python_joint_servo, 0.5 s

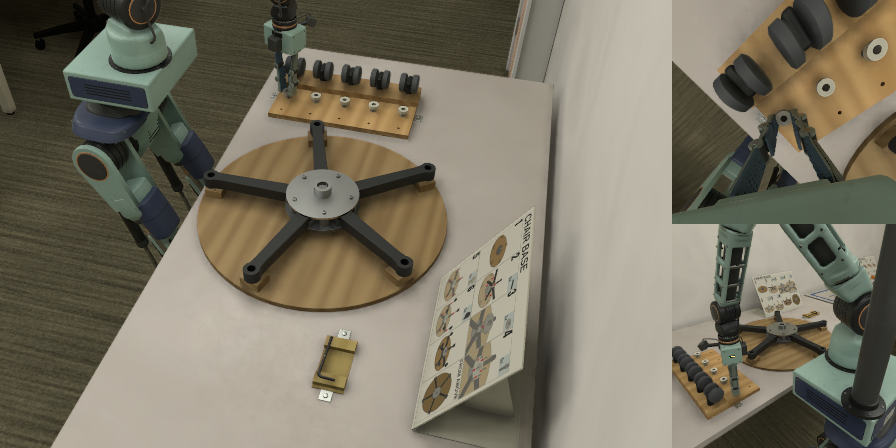R joints -61 35 -27 129 41 24 113, 324 219 38, 0 0 -100, 92 -40 0, 24. Torso joints 387. Base. Camera 848 -1335 1116, -17 69 -70, 97 25 1
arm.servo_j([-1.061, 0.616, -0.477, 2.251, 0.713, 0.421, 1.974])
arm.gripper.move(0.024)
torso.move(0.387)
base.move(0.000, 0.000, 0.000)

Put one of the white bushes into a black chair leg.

arm.servo_j([-1.182, 0.481, -0.640, 2.266, 0.563, 0.549, 2.084])
arm.gripper.move(0.012)
